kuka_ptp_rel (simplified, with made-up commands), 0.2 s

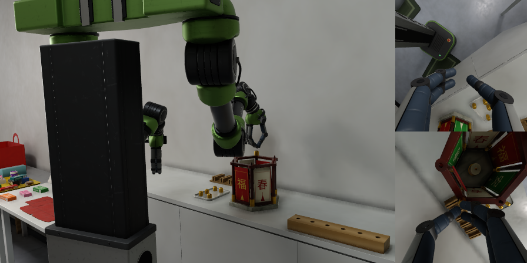R joints -12 42 80 -34 -94 -135, 718 -149 225, 2 -2 -100, -72 69 -3, 0, tips 0 -9 145, 12 6 144, -12 6 144. L joints -13 2 133 -24 -106 -151, 439 178 159, -9 -3 -100, 87 49 -9, 19, tips 0 19 145, 12 -18 147, -12 -18 146. Torso joints 810. Base. Camera -794 -595 509, 89 43 -14, 43 -90 -3

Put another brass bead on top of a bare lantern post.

R: PTP_REL {A1 0.04, A2 0.18, A3 0.04, A4 0.02, A5 -0.20, A6 -0.16}
R: SET_thumb({thumb_x 0.0, thumb_y 1.1, thumb_z -0.2})
R: SET_index({index_x 0.0, index_y -0.3, index_z 1.5})
R: SET_middle({middle_x 0.0, middle_y 0.1, middle_z 1.5})
L: PTP_REL {A1 -0.01, A2 0.08, A3 -0.19, A4 0.00, A5 0.06, A6 0.03}
L: GRIP(19.5)
